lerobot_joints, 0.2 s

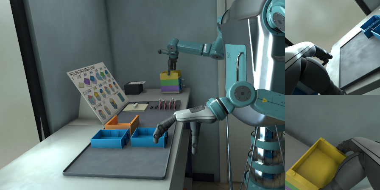R joints -13 59 40 87 25 -90 85, 299 -744 937, 18 -2 -98, -30 -95 -3, 96, tips 17 -13 122, 21 113 120, 4 112 123. L joints -22 20 -5 141 -7 -51 24, 388 243 883, 42 0 -91, -91 0 -42, 96, tips 15 12 123, 21 -106 124, 4 -106 125. Torso joints 317. Base. Camera 445 857 1184, 4 -97 -23, -100 -2 -9
{"right_j1.pos": -13.3, "right_j2.pos": 59.4, "right_j3.pos": 39.7, "right_j4.pos": 87.4, "right_j5.pos": 25.5, "right_j6.pos": -90.2, "right_j7.pos": 84.8, "right_grip.pos": 100, "right_thumb_x.pos": 17.1, "right_thumb_y.pos": -13.3, "right_thumb_z.pos": 122.1, "right_index_x.pos": 20.5, "right_index_y.pos": 113.0, "right_index_z.pos": 119.8, "right_middle_x.pos": 3.8, "right_middle_y.pos": 112.4, "right_middle_z.pos": 123.1, "left_j1.pos": -21.8, "left_j2.pos": 19.9, "left_j3.pos": -5.0, "left_j4.pos": 140.7, "left_j5.pos": -6.8, "left_j6.pos": -50.5, "left_j7.pos": 24.1, "left_grip.pos": 100, "left_thumb_x.pos": 15.2, "left_thumb_y.pos": 12.0, "left_thumb_z.pos": 123.1, "left_index_x.pos": 21.2, "left_index_y.pos": -105.7, "left_index_z.pos": 124.2, "left_middle_x.pos": 4.1, "left_middle_y.pos": -106.2, "left_middle_z.pos": 125.3, "t1.pos": 317.4, "forward.pos": 0.0, "left.pos": 0.0, "turn_left.pos": 0.0}

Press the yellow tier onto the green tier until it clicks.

{"right_j1.pos": -13.4, "right_j2.pos": 59.1, "right_j3.pos": 39.6, "right_j4.pos": 87.6, "right_j5.pos": 25.2, "right_j6.pos": -90.1, "right_j7.pos": 85.0, "right_grip.pos": 100, "right_thumb_x.pos": 16.2, "right_thumb_y.pos": 25.0, "right_thumb_z.pos": 123.1, "right_index_x.pos": 20.0, "right_index_y.pos": 80.9, "right_index_z.pos": 126.3, "right_middle_x.pos": 4.1, "right_middle_y.pos": 90.7, "right_middle_z.pos": 125.6, "left_j1.pos": -21.9, "left_j2.pos": 19.9, "left_j3.pos": -4.9, "left_j4.pos": 140.6, "left_j5.pos": -6.8, "left_j6.pos": -50.4, "left_j7.pos": 24.1, "left_grip.pos": 100, "left_thumb_x.pos": 15.2, "left_thumb_y.pos": 12.0, "left_thumb_z.pos": 123.1, "left_index_x.pos": 21.2, "left_index_y.pos": -105.6, "left_index_z.pos": 124.2, "left_middle_x.pos": 4.1, "left_middle_y.pos": -106.2, "left_middle_z.pos": 125.3, "t1.pos": 317.5, "forward.pos": 0.0, "left.pos": 0.0, "turn_left.pos": 0.0}
